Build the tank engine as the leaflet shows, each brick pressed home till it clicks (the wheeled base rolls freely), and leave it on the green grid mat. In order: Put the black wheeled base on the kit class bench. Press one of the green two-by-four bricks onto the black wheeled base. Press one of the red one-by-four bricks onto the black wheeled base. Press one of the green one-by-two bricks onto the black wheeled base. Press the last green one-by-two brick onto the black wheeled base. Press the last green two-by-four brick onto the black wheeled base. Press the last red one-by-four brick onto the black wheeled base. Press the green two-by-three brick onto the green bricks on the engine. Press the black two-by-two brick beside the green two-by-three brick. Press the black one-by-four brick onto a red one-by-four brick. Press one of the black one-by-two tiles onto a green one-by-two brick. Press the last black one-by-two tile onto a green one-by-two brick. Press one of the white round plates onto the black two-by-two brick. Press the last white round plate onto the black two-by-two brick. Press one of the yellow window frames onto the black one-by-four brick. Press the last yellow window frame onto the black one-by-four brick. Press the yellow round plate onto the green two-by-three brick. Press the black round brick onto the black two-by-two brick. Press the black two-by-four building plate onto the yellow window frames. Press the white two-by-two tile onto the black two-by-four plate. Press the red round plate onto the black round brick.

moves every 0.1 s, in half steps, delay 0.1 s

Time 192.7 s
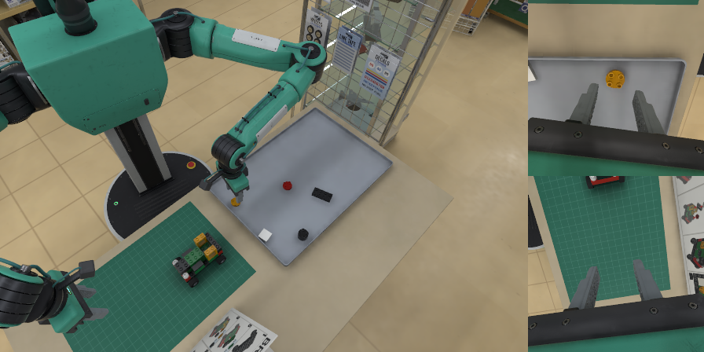C557 R411693290519597517568500427046e313633313 L478730380500600500445500583047e532663454

hold
hold
hold
L501514502
L503532501
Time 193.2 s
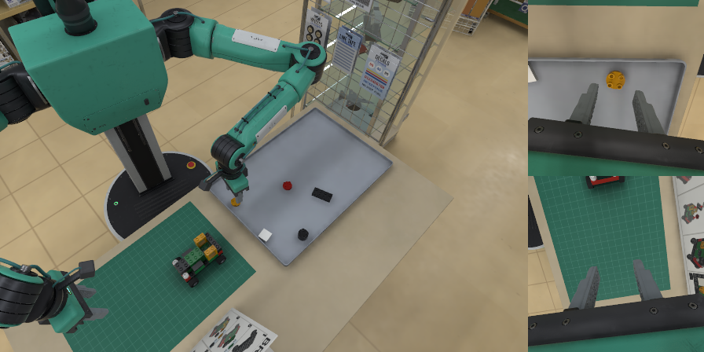C557 R411693290519597517568500427046e313633313 L478730379500600500445500583047e532663453

L501546502
L501548502
L501536502
L498520501500500500460
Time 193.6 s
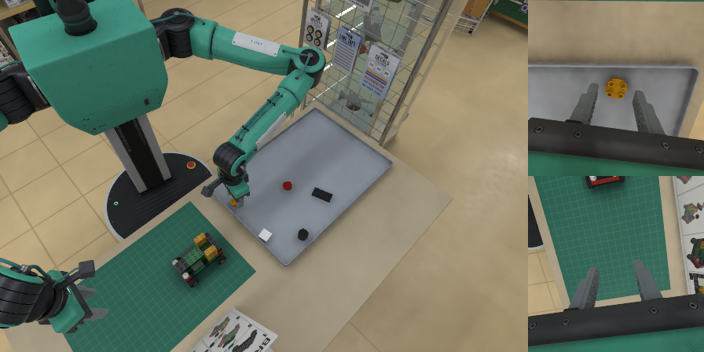C557 R411693290519597517568500427046e313633313 L479739379500600500445500583047e532667453

L499508503500500500460
L499500503500500500460
L501498502500500500490
L500496500500500500490
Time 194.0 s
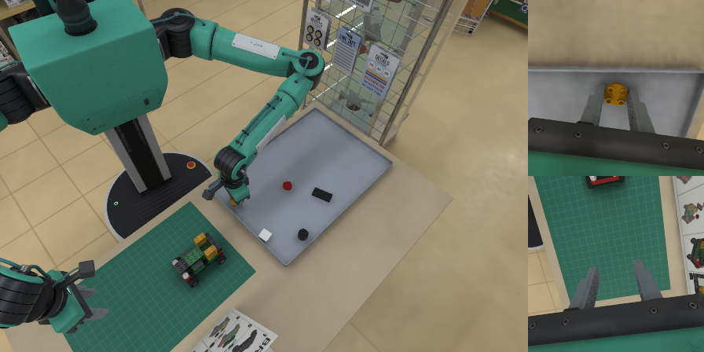C557 R411693290519597517568500427046e313633313 L479742379500600500445500583031e532669453

L501480502498500501490
L497458499
L490426485500496500500e498462479
L479402463502494499500
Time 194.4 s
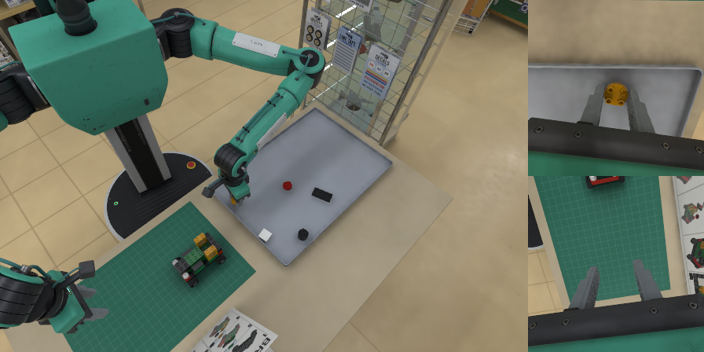C557 R411693290519597517568500427046e313633313 L479738379500600499445500583031e532667454

L466404436502492499500
L455422412500492500500
L447444398500492500500
Re506504498 L443460391500490500500e443480391
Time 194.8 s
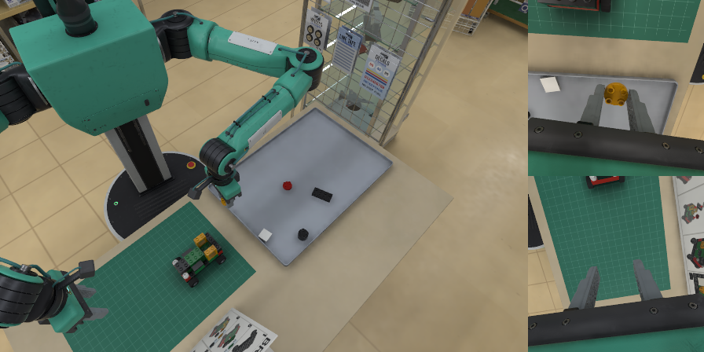C557 R411693290519597517568500427046e313633313 L472718365500600500440500580031e527658439

L443478391498490501500e437484398
L447492396498492501500
L458504413497494499500
L468512433497496499500
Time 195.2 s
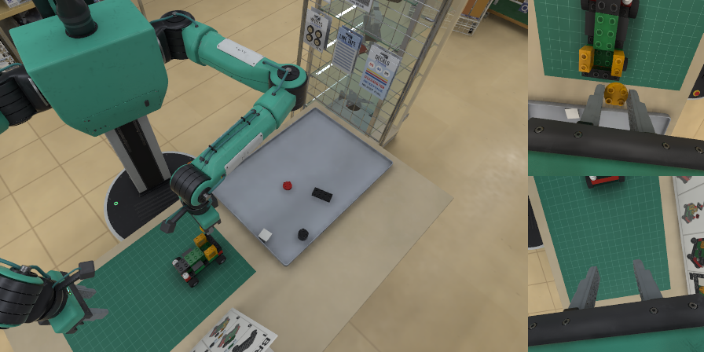C557 R411693290519597517568500427046e313634313 L460713341500600501435499576031e514655416

L479518457
L488520475498498501500
L496518491
L499512498
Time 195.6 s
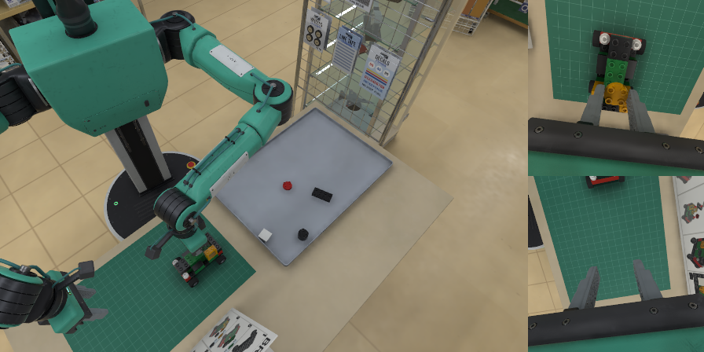C557 R411693290519597517568500427046e313634313 L455716330500600501433500574031e505657407

L501504502
hold
hold
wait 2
L501498504
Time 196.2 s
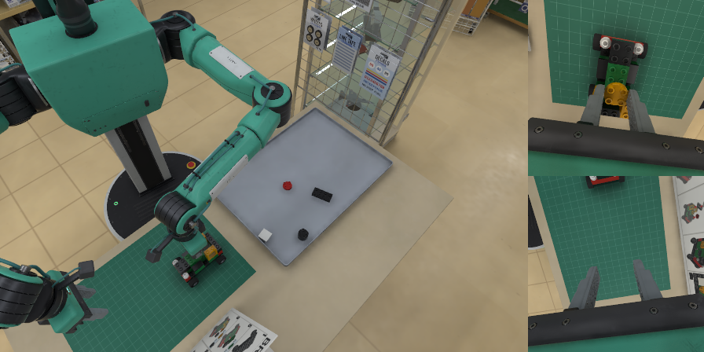C557 R411693290519597517568500427046e313634313 L454718329500600500433500574031e505658407

hold
L501498504
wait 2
L501510504
L503520503
L503522501
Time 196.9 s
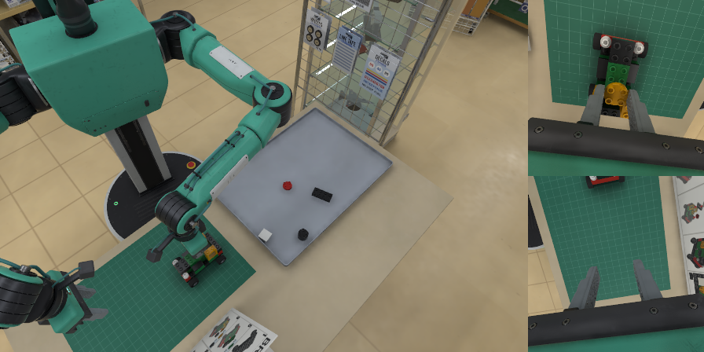C557 R411693290519597517568500427046e313634313 L455719330500600500433500574031e505659407

L501516502
L499512503
L499508503
L499506503
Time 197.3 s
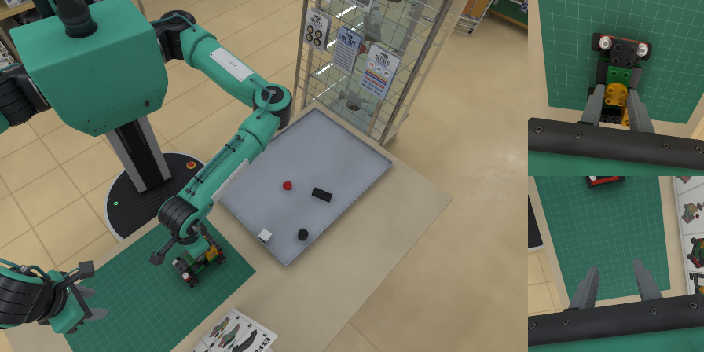C557 R411693290519597517568500427046e313634313 L455723329500600500433500574031e505661407

L501506502
L501506502
L501508504
L501514504
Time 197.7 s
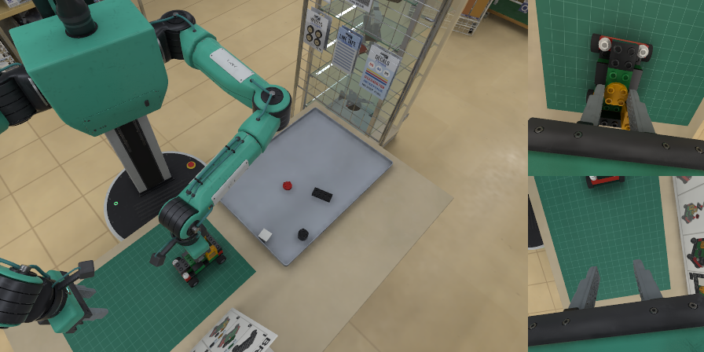C557 R411693290519597517568500427046e313634313 L455725329500600500433500574031e505662407

L501518504e497504497
hold
hold
L501506504
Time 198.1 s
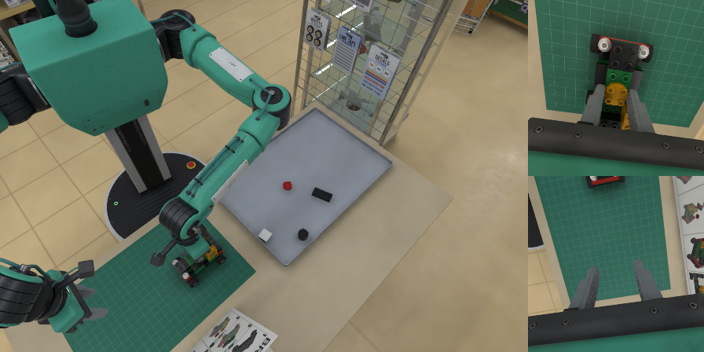C557 R411693290519597517568500427046e313633313 L455726329500600500433500574030e505662407

L501502504
L501500504
hold
hold
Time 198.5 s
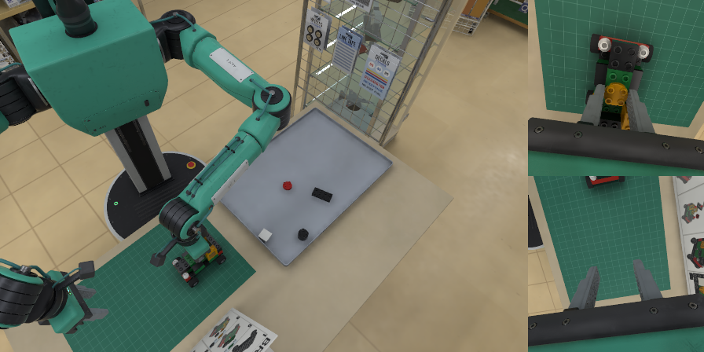C557 R411693290519597517568500427046e313634313 L455726329500600500433500574030e505662407

hold
hold
hold
L501500502500500500514
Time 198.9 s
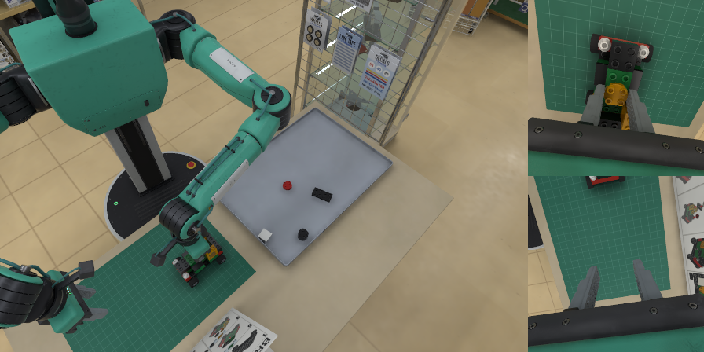C557 R411693290519597517568500427046e313634313 L455726329500600500433500574030e505662407

hold
hold
hold
hold
L500494504
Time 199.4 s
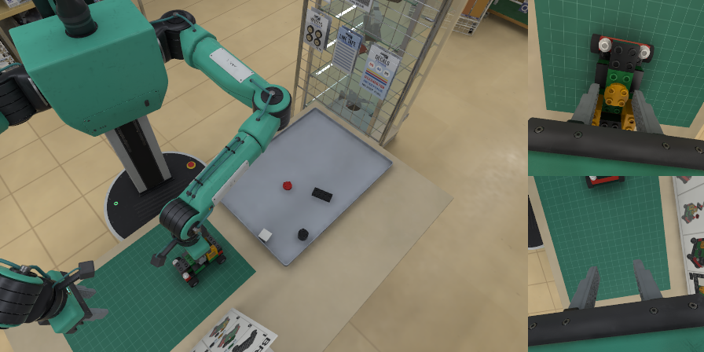C557 R411693290519597517568500427046e313634313 L455726329500600500433500574044e505662407

L500482504
L501456502
L510432505500496500500
L535416512500484500500
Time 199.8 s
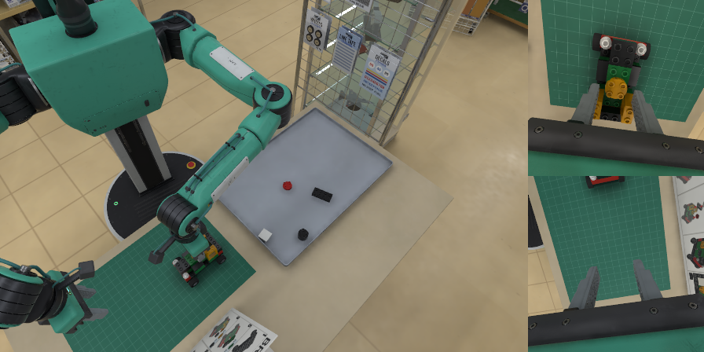C557 R411693290519597517568500427046e313634313 L455719329500600500433500574044e505660407

L566422521500468500500e533462536
L600452530500450500500e547476555
L621482534500438500500e549490560
L628500536500430500500e550502567
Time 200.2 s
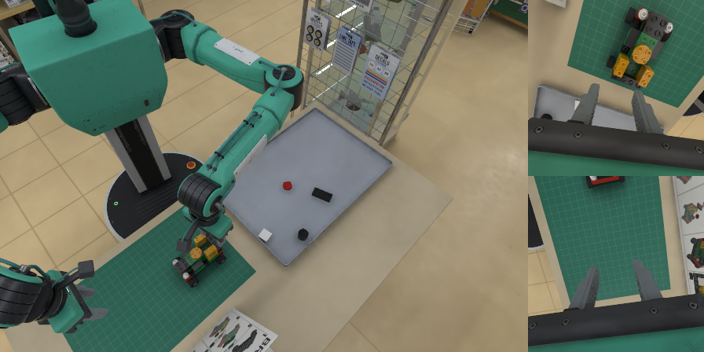C557 R411693290519597517568500427046e313633313 L472706334500600500414500551044e513652415

L625504535500424500500e544508564
Re507502497 L621510534500424500500e535508557
L621520534500424500500e530508555
Re508504499 L621530534500424500500
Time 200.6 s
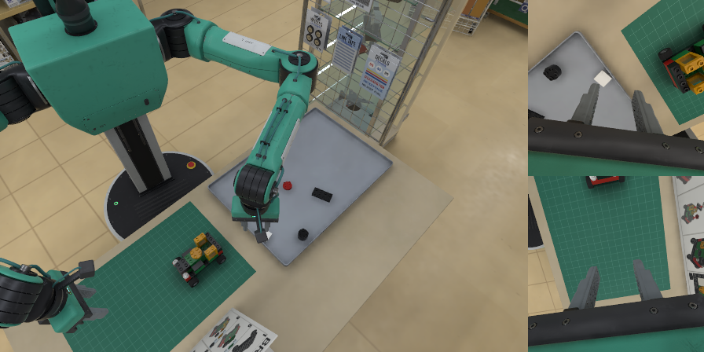C557 R411694290519597517568500427046e313633313 L499709342500600500400500496044e523652430

L618538533500426500500
L611554532500430500500
L592568526500440500500
L560566517499456498500
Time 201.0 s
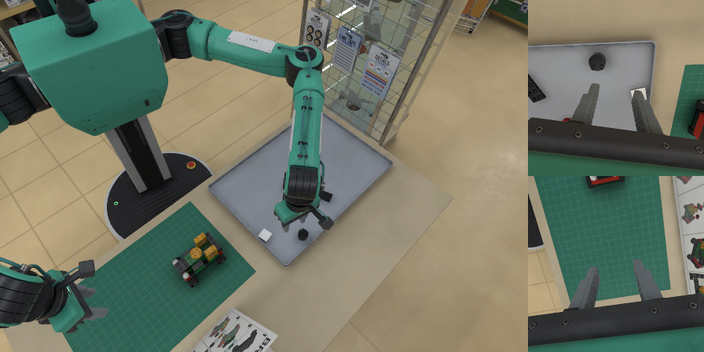C557 R411693290519597517568500427046e313633313 L525719349499600500417500444044e528656440

L532558511499472498500
L513538506500486500500
L503518501
hold
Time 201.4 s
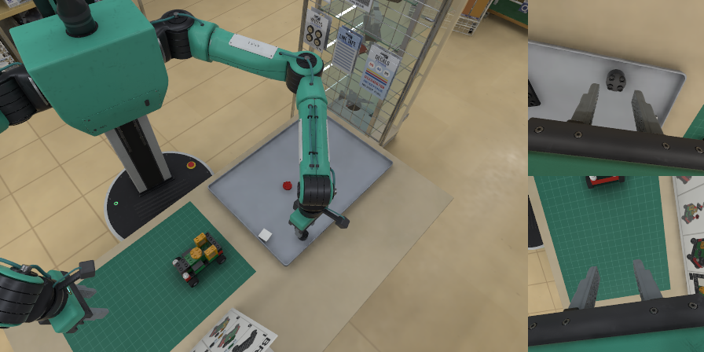C557 R411693290519597517568500427046e313633313 L531730350499600500429500430044e529663443

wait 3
L499498503
L496498501
hold
hold
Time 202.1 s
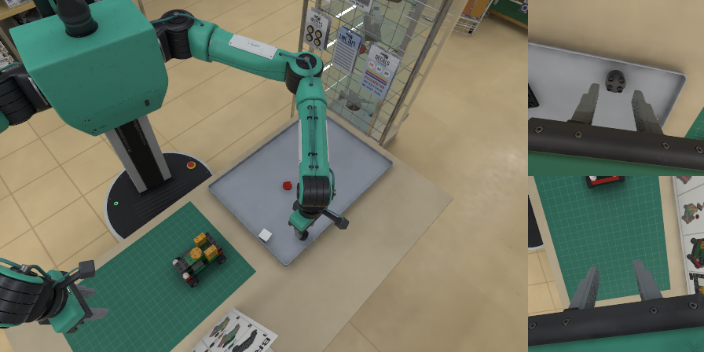C557 R411693290519597517568500427046e313633313 L531730350500600500429500430044e529663442

hold
L501504502
L501514504
L501532504
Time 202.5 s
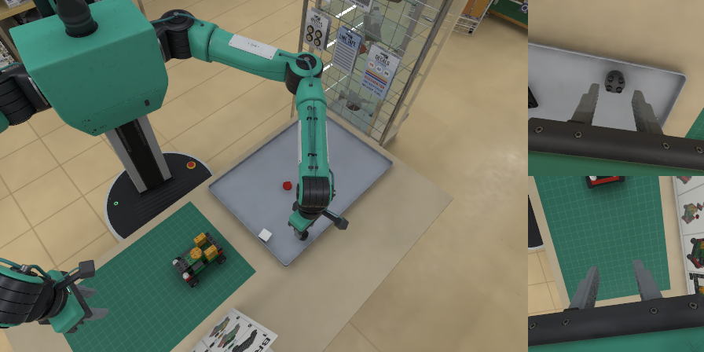C557 R411693290519597517568500427046e313633313 L531731350500600500429500430044e529663442

L499544503
L499536503
L499520503499500498460
L499508503499500498460
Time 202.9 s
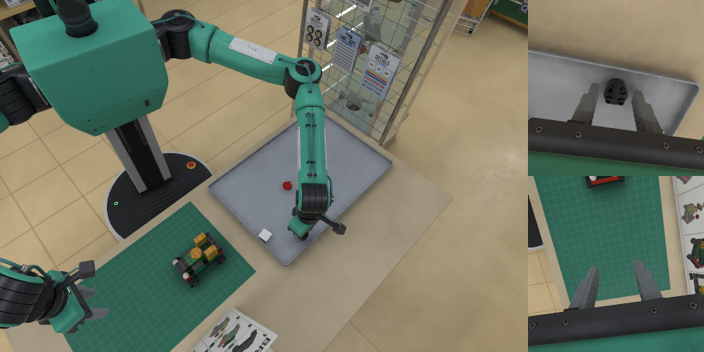C557 R411693290519597517568500427046e313633313 L531739350500600500429500430044e528667442

L499500503500500500460
hold
hold
L498498501500500500461
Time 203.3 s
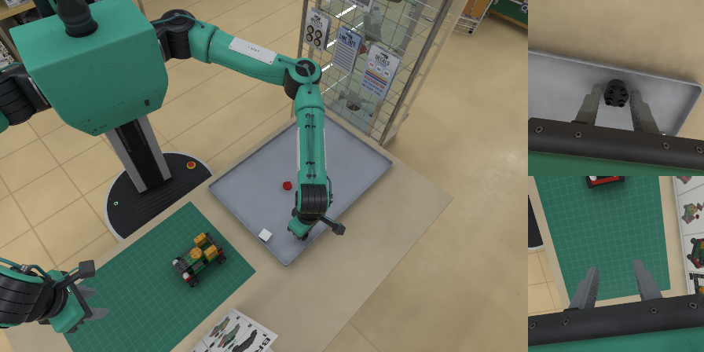C557 R411693290519597517568500427046e313633313 L531740350500600500429500430031e528668442

hold
hold
L499494503
L499474503
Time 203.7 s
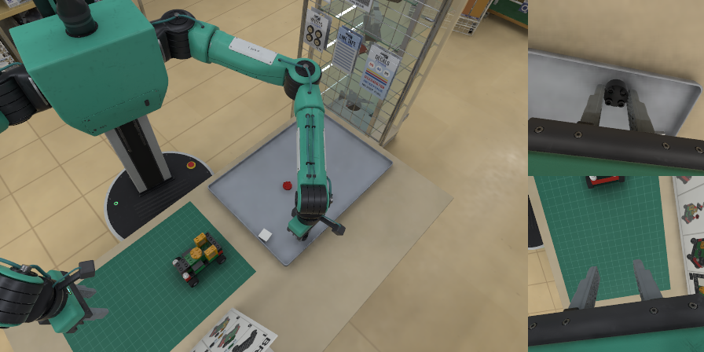C557 R411693290519597517568500427046e313633313 L531740350500600500429500430030e528668442

L494448500e501472497
L467424492
L437408482500502500500
L409418471
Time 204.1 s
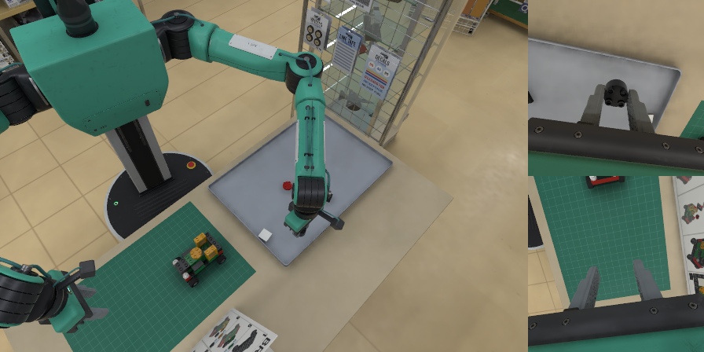C557 R411693290519597517568500427046e313633313 L526727349500600500429500430030e528663442

L392438465
L382454462500502500500e473480442
Re506500498 L378464462e466478436
L376474463500502500500e460488432
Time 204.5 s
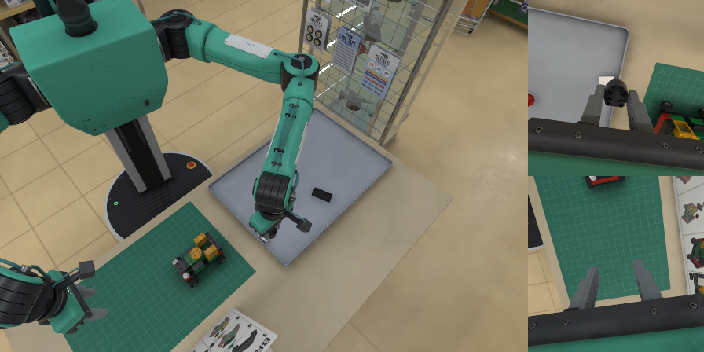C557 R411693290519597517568500427046e313633313 L503714340501600500428500431030e524657433

Re507508497 L374482463e453496428
L373486461501502502500e448498428
Re508508499 L375492461e443500426
L380496461498502501500e438500430
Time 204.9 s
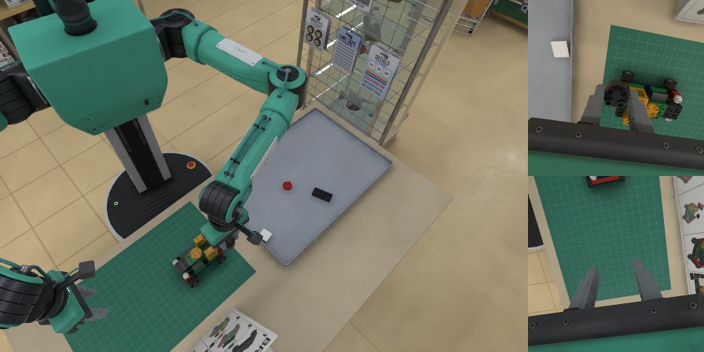C557 R411693290519597517568500427046e313633313 L475711331500600501427501432030e515654418

L386504465e435508433
L405506471e442508445
L427514479e451508457
L452514487e465508471
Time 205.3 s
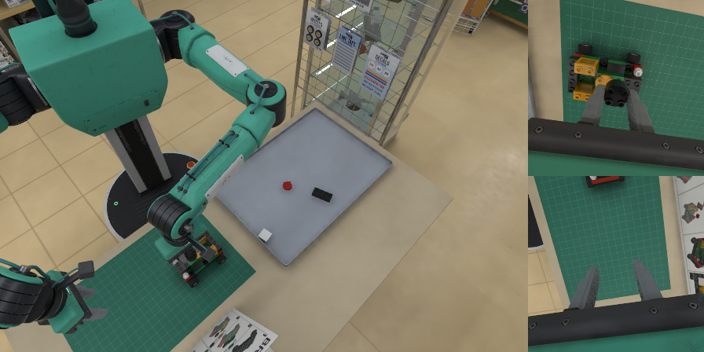C557 R411693290519597517568500427046e313633313 L452713323500600500426500432030e501654404

L469514493
L484512498
L496510501
hold
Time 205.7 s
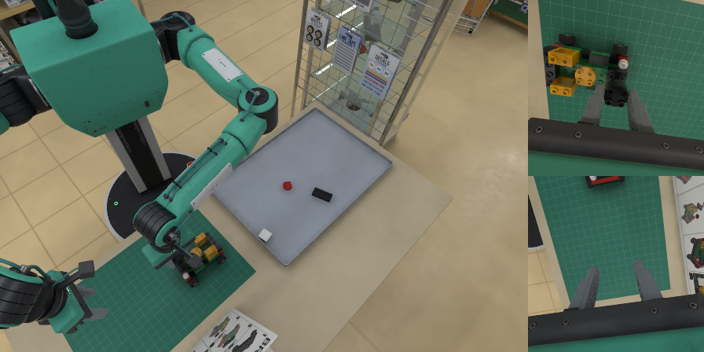C557 R411693290519597517568500427046e313634313 L446716321500600500426500432030e496656399

L501500504500502500500
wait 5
L501498504
hold
hold
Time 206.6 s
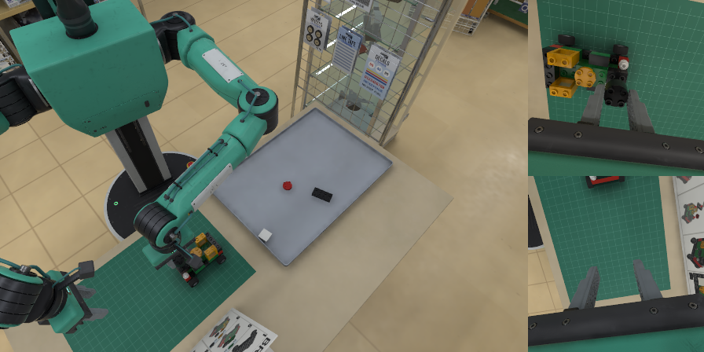C557 R411693290519597517568500427046e313634313 L446717322500600500426500433030e496657399

hold
L501508502
L501518502
L501520502
L501516502
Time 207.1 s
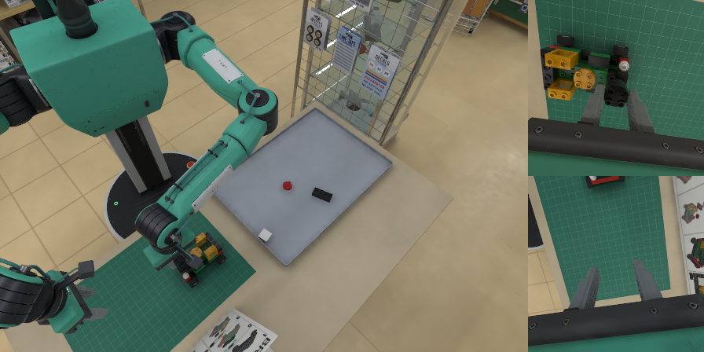C557 R411693290519597517568500427046e313634313 L446719321500600500426500433030e496658399

L499512503e495502498
L500508504
L500506504
L501508504
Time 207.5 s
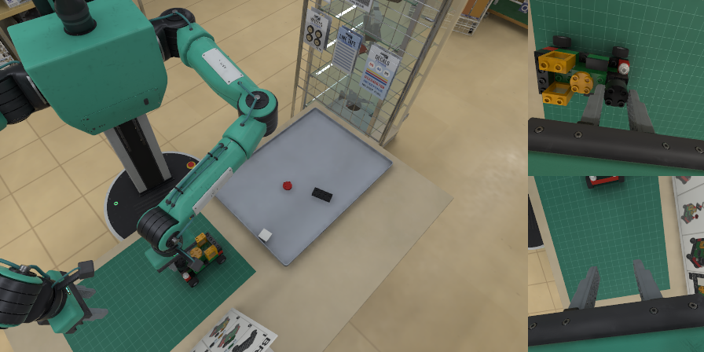C557 R411693290519597517568500427046e313632313 L446721321500600500426500433030e496658399

L501506502
L501510502
L503514501
L503516503500498500500
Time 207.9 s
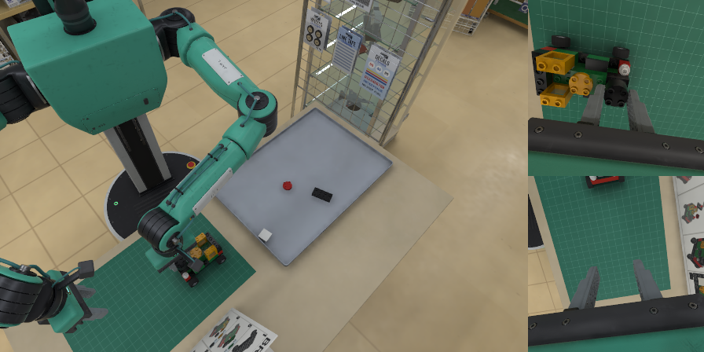C557 R411693290519597517568500427046e313632313 L446723322500600500426500433030e496659399

L501512502
hold
L503506503
L503502503
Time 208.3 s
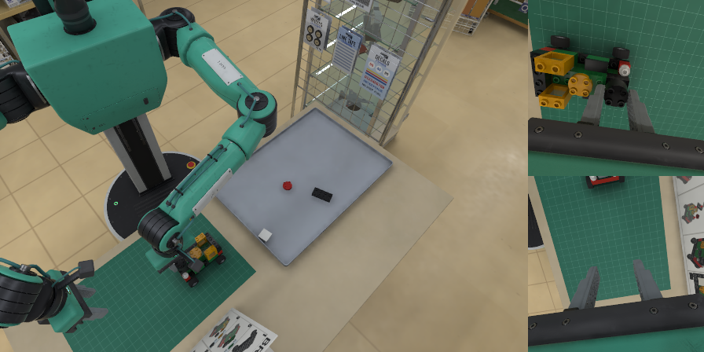C557 R411693290519597517568500427046e313633313 L446723321500600500426500433030e496660399

L501500504
L501500502
hold
hold
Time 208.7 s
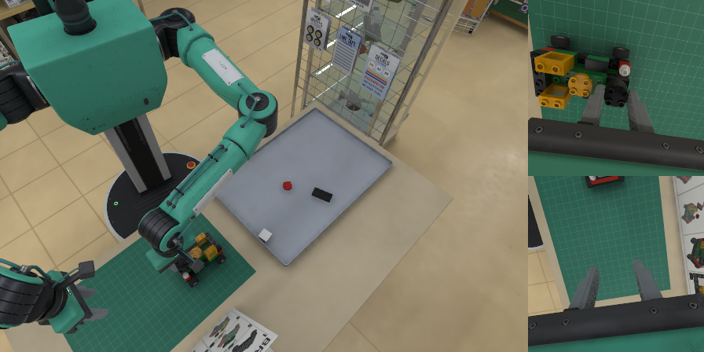C557 R411693290519597517568500427046e313633313 L446723322500600500426500433030e496660399

hold
hold
hold
hold
hold
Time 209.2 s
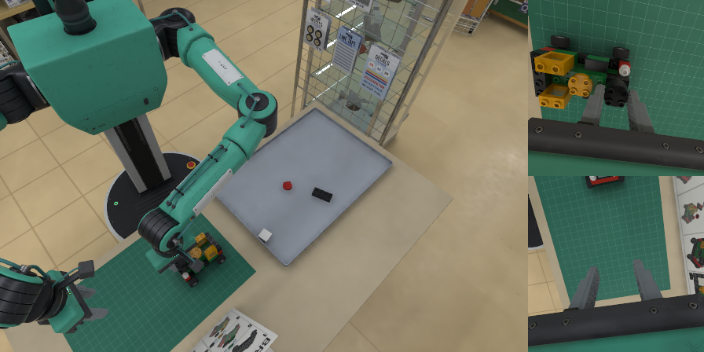C557 R411693290519597517568500427046e313632313 L446723322500600500426500433030e496660399

hold
hold
hold
hold
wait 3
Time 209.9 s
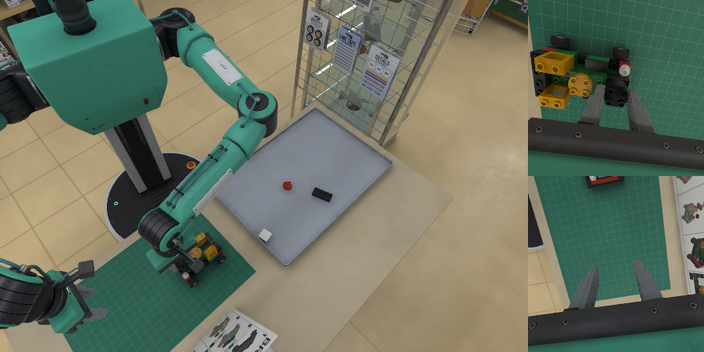C557 R411693290519597517568500427046e313632313 L446723322500600500426500433030e496660399

L501500504500500500514
hold
L501498502
L501482502
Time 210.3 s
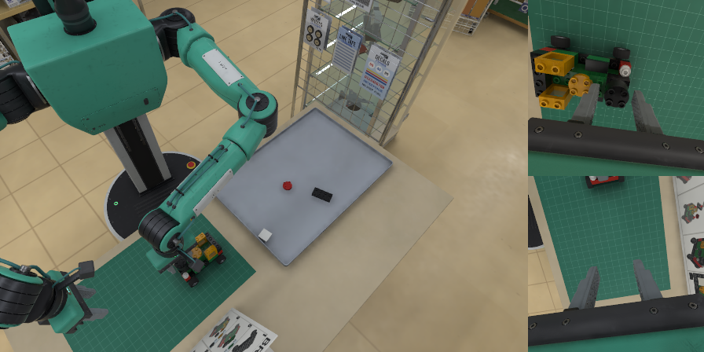C557 R411693290519597517568500427046e313632313 L446724322500600500426500433044e496660399

L501462504
L516444513500504500500
L539432528500510500500
L571442545500518500500e556466551
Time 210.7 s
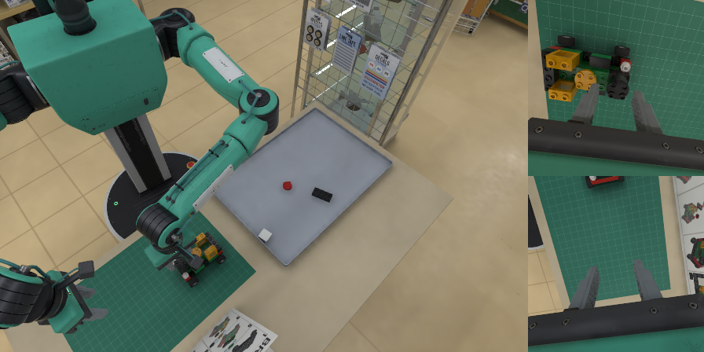C557 R411693290519597517568500427046e313632313 L447717322500600500425500433044e498657400

L597468563500526500534
L611486570500532500500
L614494572500534500500
L612500572502536499500e561502586
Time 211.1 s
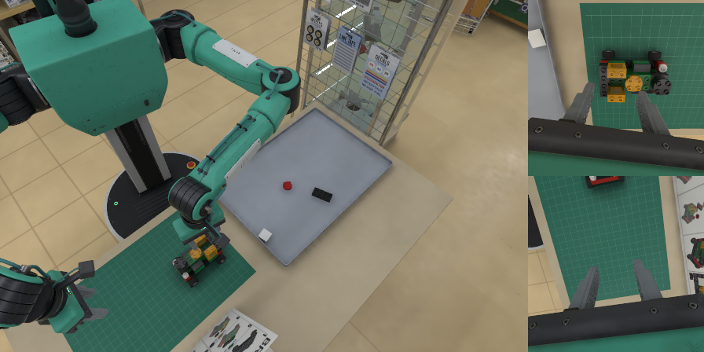C557 R411693290519597517568500427046e313633313 L467709334500600499414500448067e513652415

Re507500497 L609502571502538499500e554500588
L606502568500538500500e549504588
L603504567500538500500e542506585
L603510567502538499500e534510581
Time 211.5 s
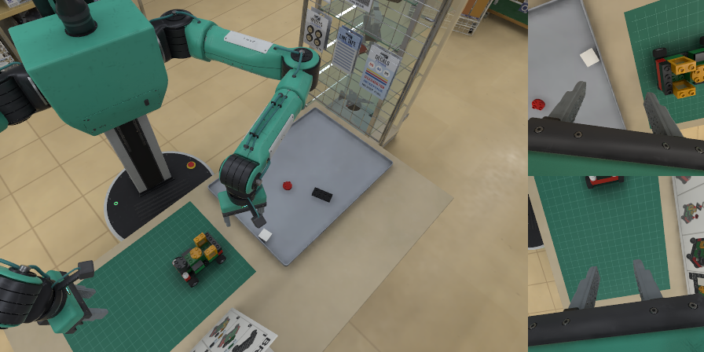C557 R411693290519597517568500427046e313633313 L491709349500600499403500475078e526652436

L603508565502538499500e528510577
L603512565500538500500e523512577
L605514566499538498500e519510576
L608520567499536498500e515508576
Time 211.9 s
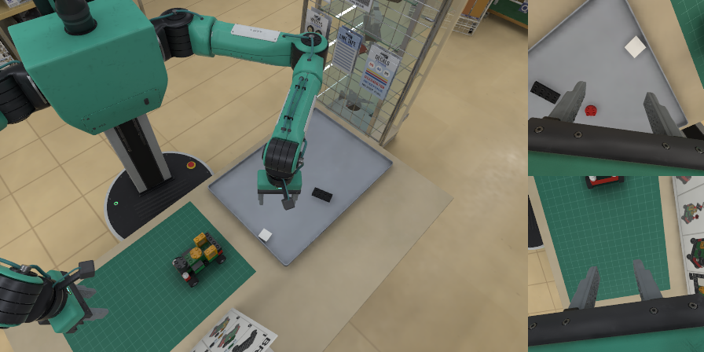C557 R411693290519597517568500427046e313632313 L513711364499600500400499504078e533654455

L608524567500536500500e511510567
L605532566502534499500e507512562
L601544566501532497500
L581552552499526498500
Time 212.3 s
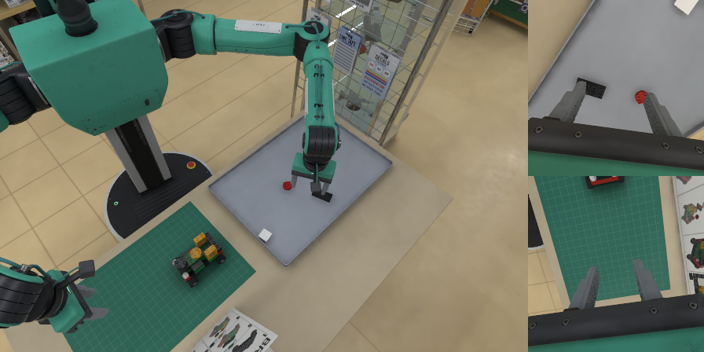C557 R411693290519597517568500427046e313633313 L537717379500600500405500531078e536656471

L555552537500518500500
L530540521500510500500
L509524507499504498500
L501512502
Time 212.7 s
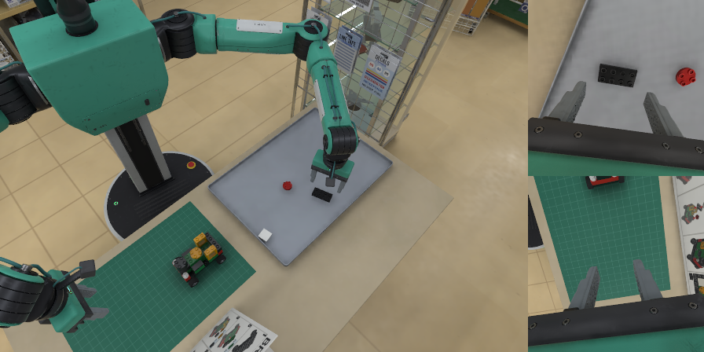C557 R412693290519597517568500427046e313633313 L551728387499600500410499544078e536661478

hold
hold
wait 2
L496498500
L495496498
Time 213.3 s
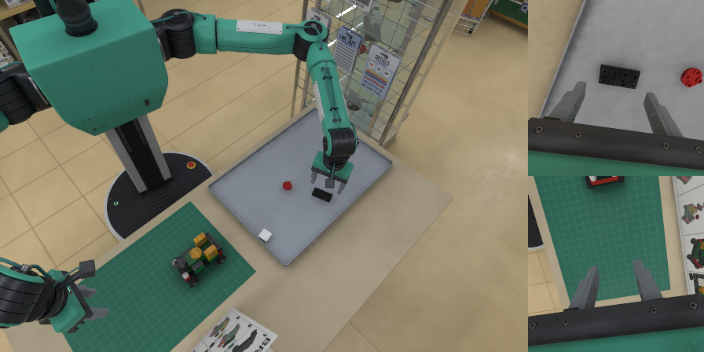C557 R411693290519597517568500427046e313633313 L551730387500600500411500545078e536661478

hold
hold
L496514500
L493530498
